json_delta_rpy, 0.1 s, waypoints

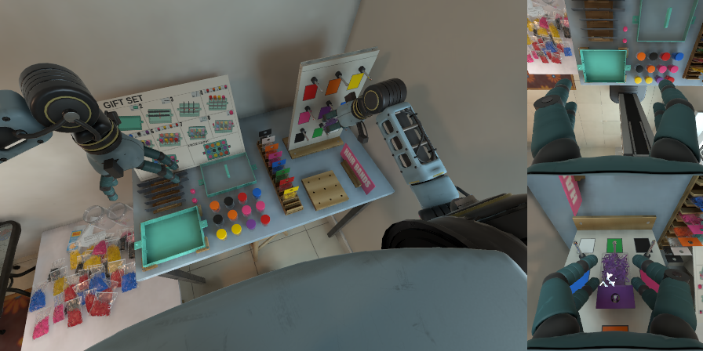R 515 -410 202, 50 0 -87, 0 100 0, 45, tips 19 -31 131, 19 31 131, -19 32 131, -19 -31 131. L 414 155 312, 0 0 -100, 0 -100 0, 112, tips 19 66 131, 19 -66 131, -19 -66 131, -19 66 131. Base. Camera 116 -22 722, 47 -16 -87, -32 -95 0

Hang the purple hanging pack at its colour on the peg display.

{"right": {"position": {"x": 15.1, "y": 0.1, "z": -0.9}, "rotation": {"roll": -0.1, "pitch": -0.1, "yaw": -0.1}, "thumb": {"thumb_x": 0.0, "thumb_y": -0.2, "thumb_z": 0.0}, "index": {"index_x": 0.0, "index_y": 0.3, "index_z": 0.1}, "middle": {"middle_x": 0.0, "middle_y": -5.0, "middle_z": -1.0}, "ring": {"ring_x": 0.0, "ring_y": 3.4, "ring_z": -0.1}}, "left": {"position": {"x": -0.3, "y": 0.7, "z": -0.1}}, "base": {"forward": 0.1, "left": -0.1, "turn_left": 0.0}}
